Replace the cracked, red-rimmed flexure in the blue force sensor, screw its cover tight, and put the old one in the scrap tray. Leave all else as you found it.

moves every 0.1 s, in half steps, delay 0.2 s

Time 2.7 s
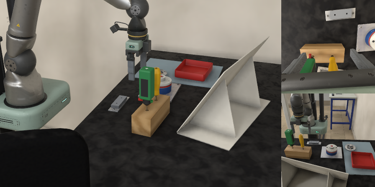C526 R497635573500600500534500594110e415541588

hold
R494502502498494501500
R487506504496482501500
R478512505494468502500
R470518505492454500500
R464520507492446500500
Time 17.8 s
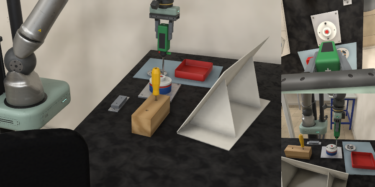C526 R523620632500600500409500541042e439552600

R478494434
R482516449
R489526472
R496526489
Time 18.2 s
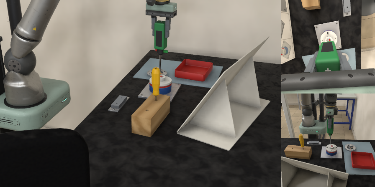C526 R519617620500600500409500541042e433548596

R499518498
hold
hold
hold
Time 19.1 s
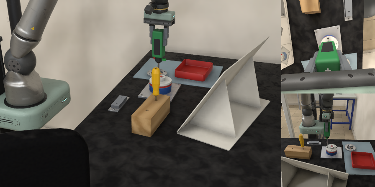C526 R518623617500600500409500541042e432548595

hold
hold
hold
hold
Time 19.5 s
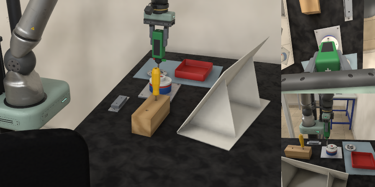C526 R518623617500600500409500542042e432548595

R502512499
hold
hold
R500512500
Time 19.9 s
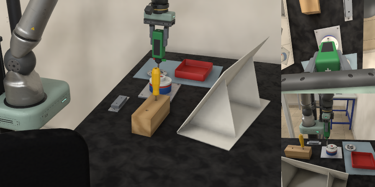C526 R518623616499600500409500542042e432548595

hold
hold
hold
hold
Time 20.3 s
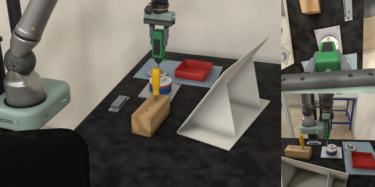C526 R518623616500600500409500542042e432548595

R502512499
hold
R502512499
hold
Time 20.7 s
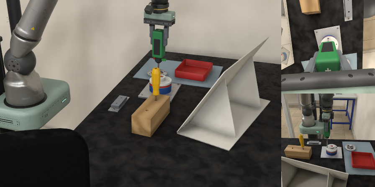C526 R518623616499600500409500541042e432548595

hold
R500512500
hold
hold
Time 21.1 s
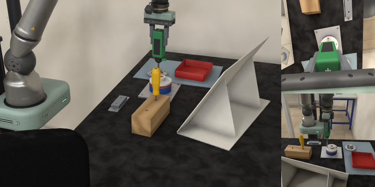C526 R518623616499600500409500542042e432548595

R502512499
R502510499
hold
hold
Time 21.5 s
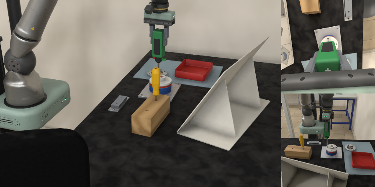C526 R518623616499600500409500541042e432548595

R500512500
hold
R500510500
hold
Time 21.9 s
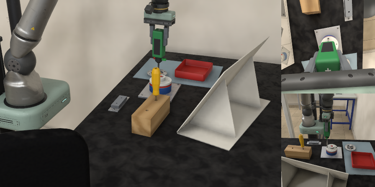C526 R518623617500600500409500541042e432548595

hold
hold
hold
hold
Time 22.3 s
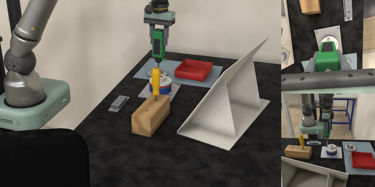C526 R518623616500600500409500541042e432548595

hold
hold
hold
hold
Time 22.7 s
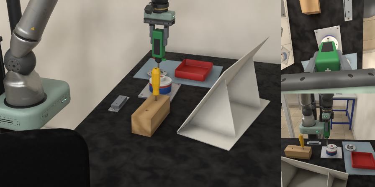C526 R518623616500600500409500541042e432548595

hold
hold
hold
hold
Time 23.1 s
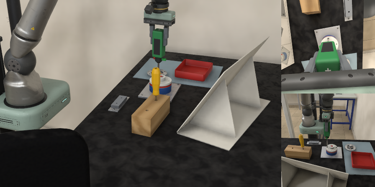C526 R518623616500600500409500541042e432548595

hold
hold
hold
hold
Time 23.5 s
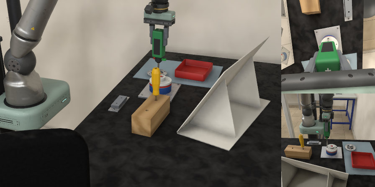C526 R518623616500600500409500541042e432548595

hold
hold
hold
hold
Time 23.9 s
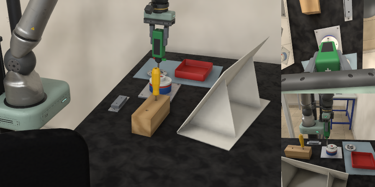C526 R518623616500600500409500541042e432548595

hold
hold
hold
hold
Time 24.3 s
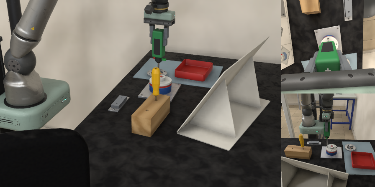C526 R518623616500600500409500541042e432548595

hold
hold
hold
hold
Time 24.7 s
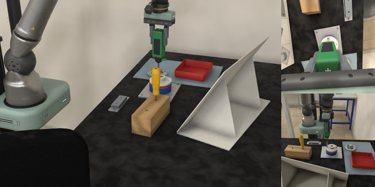C526 R518623616500600500409500541042e432548595

hold
hold
hold
hold
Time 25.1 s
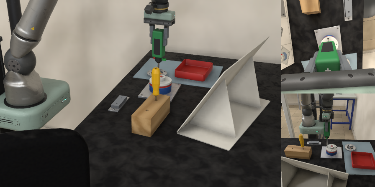C526 R518623616500600500409500541042e432548595

hold
hold
R502500499
R500490500
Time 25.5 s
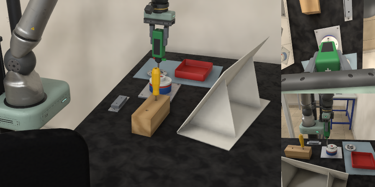C526 R518623616500600500409500541042e432548595

R493474492500508500500
R485460477499518498500
R470464451500534500500
R457474427500552500500
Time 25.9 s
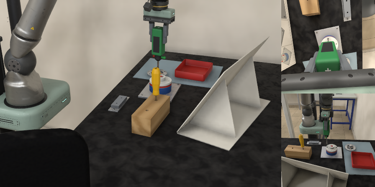C526 R516618614500600500412500548042e429546595

R453484416500562500500
R453488414500562500500
R460490412500562500500
R470492409500564500500
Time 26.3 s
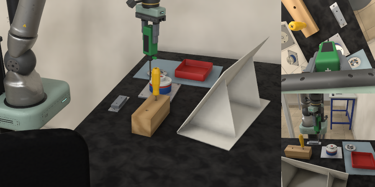C526 R508614599500600500436500577042e420542594

R484494407501564502500
R494492406501562502500
R504492403498562501500
R510494403498562501500
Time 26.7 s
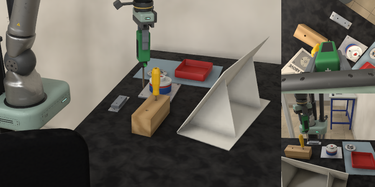C526 R502613578500600500481500598042e413540591

R515502405500560500500
R514510414500554500500
R510518443499538498500
R506524471499520498500
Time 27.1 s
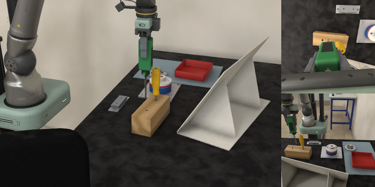C526 R504613555499600501532500595042e420543585

R501516489
hold
hold
hold
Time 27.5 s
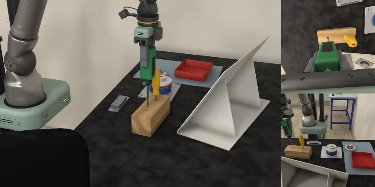C526 R505617551500600500541500591042e422544583

R499512502
R499526502
R500534500
R498540501
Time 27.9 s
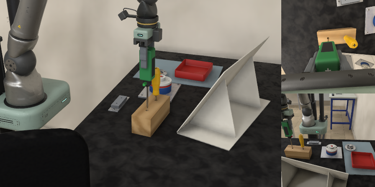C526 R505620551500600500541500591042e422544583

R500550500
R500556500
R500548500
R500532500
